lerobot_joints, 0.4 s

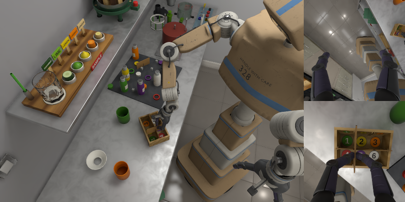R joints 70 23 -116 80 -47 -30 -113, 434 -248 101, 31 -9 -95, -22 -98 2, 0, tips 0 -5 145, 0 8 145. L joints 139 7 -145 61 -81 63 -147, 455 280 568, 0 0 -100, 0 -100 0, 126, tips 0 75 146, 0 -74 147. Torso joints 729. Base. Camera 795 236 1260, -31 -47 -83, -82 57 -1
{"right_j1.pos": 70.0, "right_j2.pos": 23.4, "right_j3.pos": -116.0, "right_j4.pos": 79.7, "right_j5.pos": -47.2, "right_j6.pos": -30.3, "right_j7.pos": -113.3, "right_grip.pos": 0, "right_thumb_x.pos": 0.0, "right_thumb_y.pos": -5.1, "right_thumb_z.pos": 145.0, "right_index_x.pos": 0.0, "right_index_y.pos": 7.7, "right_index_z.pos": 145.0, "left_j1.pos": 138.9, "left_j2.pos": 7.5, "left_j3.pos": -145.4, "left_j4.pos": 61.4, "left_j5.pos": -81.2, "left_j6.pos": 62.5, "left_j7.pos": -146.5, "left_grip.pos": 100, "left_thumb_x.pos": 0.0, "left_thumb_y.pos": 74.6, "left_thumb_z.pos": 146.0, "left_index_x.pos": 0.0, "left_index_y.pos": -74.1, "left_index_z.pos": 146.5, "t1.pos": 728.7, "forward.pos": 0.0, "left.pos": 0.0, "turn_left.pos": 0.0}

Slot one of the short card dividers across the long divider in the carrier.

{"right_j1.pos": 68.5, "right_j2.pos": 22.0, "right_j3.pos": -116.7, "right_j4.pos": 76.7, "right_j5.pos": -45.7, "right_j6.pos": -30.2, "right_j7.pos": -114.4, "right_grip.pos": 0, "right_thumb_x.pos": 0.0, "right_thumb_y.pos": 14.2, "right_thumb_z.pos": 133.8, "right_index_x.pos": 0.0, "right_index_y.pos": -24.8, "right_index_z.pos": 123.5, "left_j1.pos": 138.8, "left_j2.pos": 7.4, "left_j3.pos": -145.5, "left_j4.pos": 61.3, "left_j5.pos": -81.1, "left_j6.pos": 62.6, "left_j7.pos": -146.6, "left_grip.pos": 100, "left_thumb_x.pos": 0.0, "left_thumb_y.pos": 74.6, "left_thumb_z.pos": 146.0, "left_index_x.pos": 0.0, "left_index_y.pos": -74.1, "left_index_z.pos": 146.5, "t1.pos": 728.6, "forward.pos": 0.0, "left.pos": 0.0, "turn_left.pos": 0.0}
